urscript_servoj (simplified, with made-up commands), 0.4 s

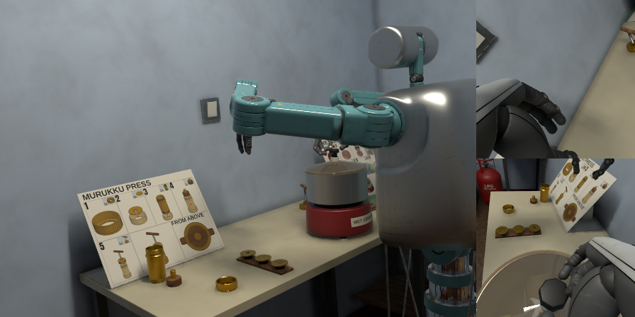R joints 99 38 -80 104 110 -68 23, 422 -50 275, -49 14 -86, 59 78 -21, 29, tips 15 16 107, 16 77 108, 6 43 73. L joints 113 49 -88 94 87 -68 23, 579 216 326, 0 1 -100, -91 42 1, 34, tips 15 -22 125, 24 -72 125, 6 -71 126. Torso joints 285. Base. Camera -635 1283 528, 76 -64 -14, -65 -75 -10
right: servoj([1.7229, 0.6675, -1.4045, 1.8080, 1.9146, -1.1882, 0.3984])
right: rq_move(177)
right: set_thumb([0.015, 0.016, 0.107])
right: set_index([0.016, 0.077, 0.108])
right: set_middle([0.006, 0.043, 0.073])
left: servoj([1.9681, 0.8557, -1.5409, 1.6416, 1.5134, -1.1845, 0.3939])
left: rq_move(164)
left: set_thumb([0.015, -0.022, 0.125])
left: set_index([0.024, -0.072, 0.125])
left: set_middle([0.006, -0.071, 0.126])
set_torso([0.285])
set_base([0.000, 0.000, 0.0000])

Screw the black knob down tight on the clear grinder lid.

right: servoj([1.6252, 0.5583, -1.3303, 1.5678, 2.1285, -1.3659, 0.0192])
right: set_thumb([0.016, 0.016, 0.107])
right: set_index([0.016, 0.077, 0.107])
right: set_middle([0.007, 0.044, 0.076])
left: servoj([1.9689, 0.8571, -1.5404, 1.6435, 1.5138, -1.1850, 0.3943])
